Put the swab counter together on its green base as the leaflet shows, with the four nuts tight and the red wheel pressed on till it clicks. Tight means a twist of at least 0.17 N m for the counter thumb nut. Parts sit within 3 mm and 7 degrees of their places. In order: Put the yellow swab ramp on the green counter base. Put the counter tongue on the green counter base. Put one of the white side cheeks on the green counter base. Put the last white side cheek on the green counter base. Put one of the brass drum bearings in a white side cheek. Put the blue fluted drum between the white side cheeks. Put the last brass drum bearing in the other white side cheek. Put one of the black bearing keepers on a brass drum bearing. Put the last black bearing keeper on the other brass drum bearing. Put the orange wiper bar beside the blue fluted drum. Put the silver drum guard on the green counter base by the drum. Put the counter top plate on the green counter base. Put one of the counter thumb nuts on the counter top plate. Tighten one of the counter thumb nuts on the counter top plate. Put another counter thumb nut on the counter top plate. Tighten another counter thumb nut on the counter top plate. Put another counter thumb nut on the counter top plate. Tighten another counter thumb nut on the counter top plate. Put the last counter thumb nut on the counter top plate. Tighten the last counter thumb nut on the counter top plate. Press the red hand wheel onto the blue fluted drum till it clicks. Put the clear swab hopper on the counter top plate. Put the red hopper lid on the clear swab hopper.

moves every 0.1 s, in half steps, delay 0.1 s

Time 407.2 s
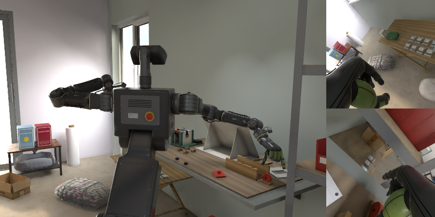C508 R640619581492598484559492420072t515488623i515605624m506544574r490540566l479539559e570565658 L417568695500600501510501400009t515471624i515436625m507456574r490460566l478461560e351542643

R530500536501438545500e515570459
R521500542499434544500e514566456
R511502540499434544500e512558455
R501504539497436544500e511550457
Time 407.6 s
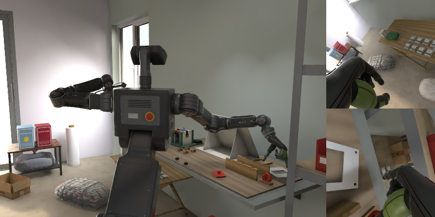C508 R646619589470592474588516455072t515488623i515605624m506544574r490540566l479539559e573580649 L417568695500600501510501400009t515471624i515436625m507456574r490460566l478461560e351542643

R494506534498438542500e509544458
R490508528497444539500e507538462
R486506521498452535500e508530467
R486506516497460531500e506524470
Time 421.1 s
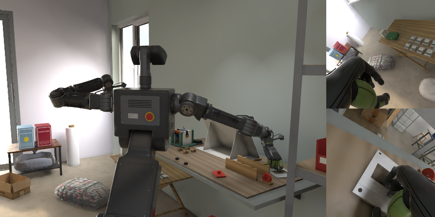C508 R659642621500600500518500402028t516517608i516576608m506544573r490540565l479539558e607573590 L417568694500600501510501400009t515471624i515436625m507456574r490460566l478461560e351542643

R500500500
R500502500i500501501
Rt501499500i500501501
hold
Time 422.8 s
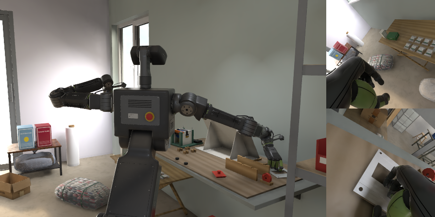C508 R659642621500600500518500402025t516519607i516575607m506544570r490540562l479539556e607573591 L417568694500600501510501400009t515471624i515436625m507456574r490460566l478461560e351542643

Rm500500497r500500497l500500498
R500496500m500500497l500500498
R500492500
R498486499m500500497r500501497l500501498
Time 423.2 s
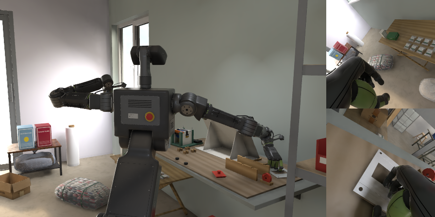C508 R659642621500600500518500402025t516519607i516575607m506544567r490540559l479540554e607573590 L417568694500600501510501400009t515471624i515436625m507456574r490460566l478461560e351542643

R498482499
R498478499
R498474499m500501498r499501499l500501499
R499466497
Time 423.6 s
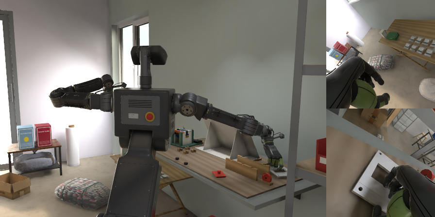C508 R659639621500600501518501402025t516519607i516575608m506544564r491541557l479541552e608572589 L417568694499600501510501401009t515471624i515436625m507456574r490460566l478461560e351542643

R499458496
R499454496r500502499
R499452497
R499454497500498500500
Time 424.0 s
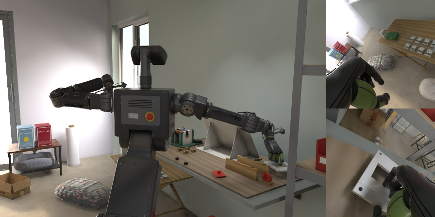C508 R659631620500600500518500402026t516519607i516575608m506545563r490542556l478542551e609568587 L417568694499600501510501400009t515471624i515436625m507456574r490460566l478461560e351542643

R499460497
R499470497
hold
hold
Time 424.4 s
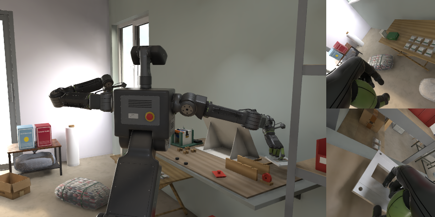C508 R660624620500600501519501402026t516519607i516575608m506545563r490543556l478542551e610563585 L417568694499600501510501400009t515471624i515436625m507456574r490460566l478461560e351542643

hold
R498496499498500499500
hold
Re502490501
Re504482501
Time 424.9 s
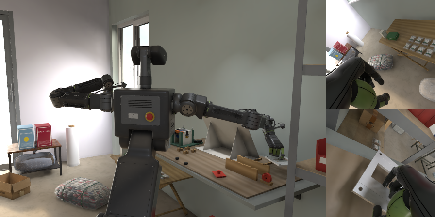C508 R660624620500600500519500402026t516519607i516575608m506545563r490543556l478542551e610563585 L417568694499600501510501400009t515471624i515436625m507456574r490460566l478461560e351542643

R497494501e505476504
Re505476504
hold
R500492500e501486503
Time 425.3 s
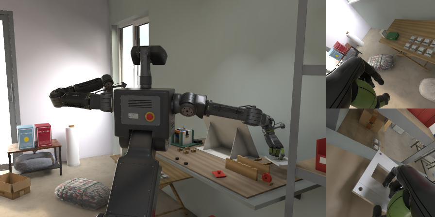C508 R659624620500600500519500402026t516519607i516575608m506545563r490543556l478542551e611559586 L417568694499600501510501401009t515471624i515436625m507456574r490460566l478461560e351542643

Re502480505
hold
R497496501e501486503
Re502484505
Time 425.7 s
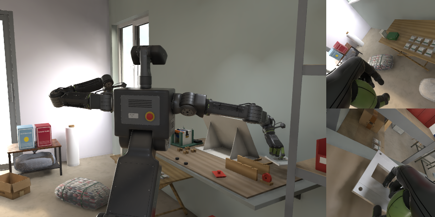C508 R660624619500600500519500402026t516519607i516575608m506545563r490543556l478542551e611556586 L417568694499600501510501400009t515471624i515436625m507456574r490460566l478461560e351542643

hold
R498494499e501488503
hold
hold
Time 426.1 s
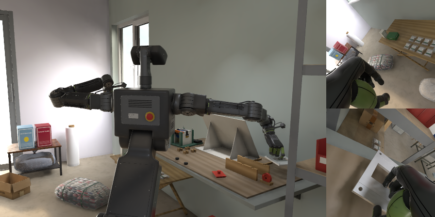C508 R660624619500600500518500402026t516519607i516575608m506545563r490543556l478542551e612553587 L417568694499600501510501400009t515471624i515436625m507456574r490460566l478461560e351542643

R497496501498498499500
R497496501
hold
R494490494500496500500
